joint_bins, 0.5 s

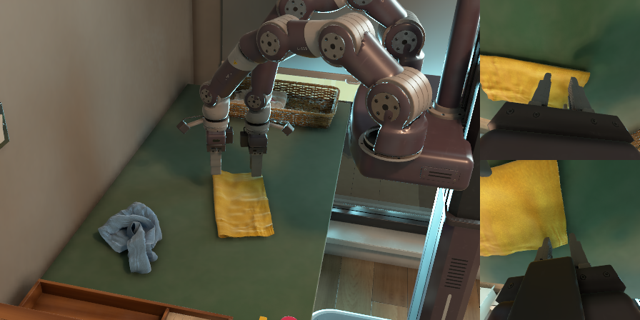R joints -10 45 48 76 16 11 -24, 406 -117 811, -2 5 -100, 31 -95 -5, 36. L joints -26 56 34 51 0 38 -136, 500 -23 862, 0 0 -100, 31 -95 0, 35. Torso joints 803. Base. Camera 127 1312 1744, 19 -83 -53, -97 -24 2

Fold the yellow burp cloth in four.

128 136 129 121 130 127 126 97 128 128 128 128 128 128 128 95 128 128 128 128
